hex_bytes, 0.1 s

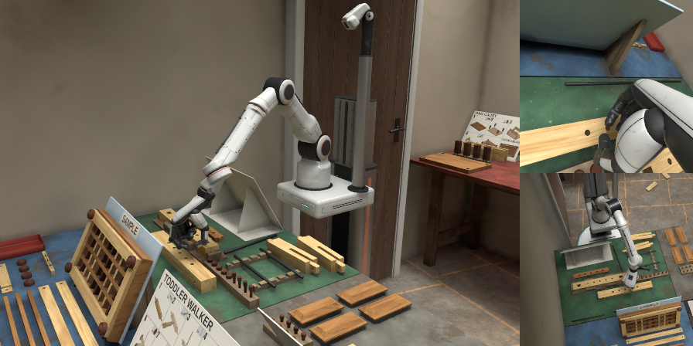R -240 745 1550, 16 98 -14, -98 18 10, 5, tips 25 48 155, 25 86 157, 9 61 105, -14 57 94, -30 55 84. Base. Camera 1595, 0 29 96, 100 0 0

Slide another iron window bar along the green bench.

8A08AC826812817728F79800800800800800800800800800800800800800800800800800800
